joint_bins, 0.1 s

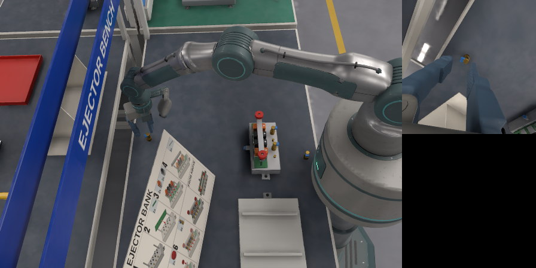R joints 7 80 48 1 52 -127, 758 -85 75, 0 1 -100, -86 -50 0, 35. Torso joints 427. Base. Camera 359 660 1227, 15 -54 -83, -98 -18 -6

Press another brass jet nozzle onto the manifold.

128 129 127 128 129 128 98 128 128 128 128
